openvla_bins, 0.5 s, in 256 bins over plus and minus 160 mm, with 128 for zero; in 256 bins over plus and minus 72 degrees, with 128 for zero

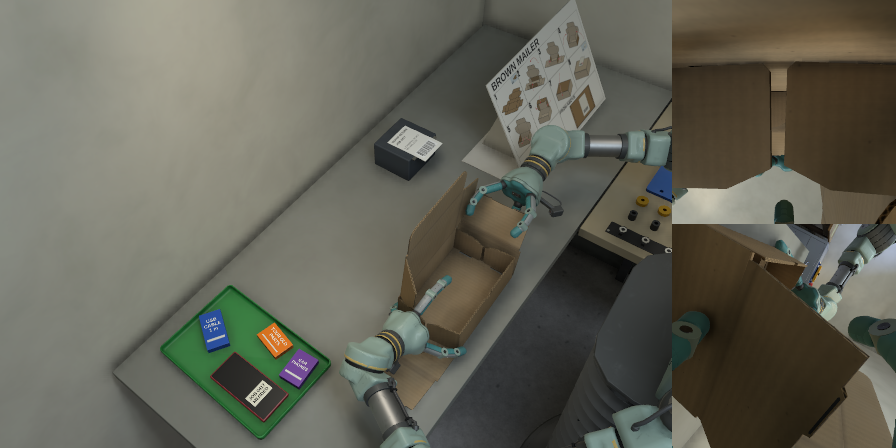R 335 7 1364, -60 77 -23, -30 -48 -82, 110, tips 0 -68 147, 53 30 147, -52 30 147. L 204 177 1325, 65 -32 69, -73 -1 68, 142, tips 0 93 140, 82 -49 138, -67 -39 147. Base. Camera 1208, -8 -63 -77

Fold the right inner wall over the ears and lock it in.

127 113 128 107 124 137 246 128 119 127 136 133 128 119 134 128 128 127 128 128 128 128 255 128 131 126 134 125 126 122 124 126 128 128 128
